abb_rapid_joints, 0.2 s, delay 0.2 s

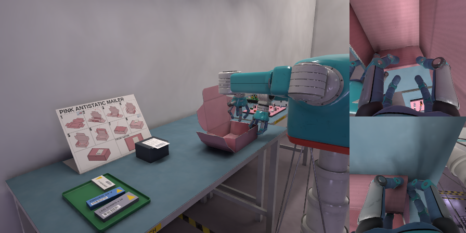R joints 47 42 -57 118 60 -84 -61, 377 -122 829, 8 22 -97, -72 68 10, 12, tips 0 -20 120, 6 0 116, 0 6 117, -23 0 122. L joints 89 8 -77 65 -97 74 115, 481 -103 912, 11 -16 -98, 76 65 -2, 50, tips 0 31 123, 32 0 123, 0 -32 123, -31 0 123. Torso joints 440. Base. Camera -168 1027 1282, 69 -67 -27, -71 -71 -5
T_ROB_R: MoveAbsJ [47.1,42.2,-57.4,117.6,60.4,-84.2,-60.9], vmax, fine, tool0;
T_ROB_R: g_MoveTo 12.3;
T_ROB_R: Set_thumb [0.0,-20.0,119.8];
T_ROB_R: Set_index [5.5,0.0,116.2];
T_ROB_R: Set_middle [0.0,5.7,116.8];
T_ROB_R: Set_ring [-22.6,0.0,121.6];
T_ROB_L: MoveAbsJ [89.4,7.6,-76.5,64.7,-96.9,74.3,115.2], vmax, fine, tool0;
T_ROB_L: g_MoveTo 49.6;
T_ROB_L: Set_thumb [0.0,31.3,122.9];
T_ROB_L: Set_index [31.6,0.0,123.4];
T_ROB_L: Set_middle [0.0,-31.6,123.1];
T_ROB_L: Set_ring [-31.4,0.0,123.0];
Set_torso [440.5];
Set_base [0.0,0.0,0.0];

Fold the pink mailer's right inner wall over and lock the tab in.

T_ROB_R: MoveAbsJ [47.1,42.1,-57.5,117.3,60.4,-84.2,-61.0], vmax, fine, tool0;
T_ROB_R: g_MoveTo 0.2;
T_ROB_R: Set_thumb [0.0,-1.2,108.9];
T_ROB_R: Set_index [-14.1,0.0,100.3];
T_ROB_R: Set_middle [0.0,-14.3,99.8];
T_ROB_R: Set_ring [10.2,0.0,99.8];
T_ROB_L: MoveAbsJ [89.8,3.8,-76.0,58.5,-96.4,73.9,117.8], vmax, fine, tool0;
T_ROB_L: Set_thumb [0.0,31.4,122.9];
T_ROB_L: Set_index [32.0,0.0,123.5];
T_ROB_L: Set_middle [0.0,-31.3,122.8];
T_ROB_L: Set_ring [-32.0,0.0,123.5];
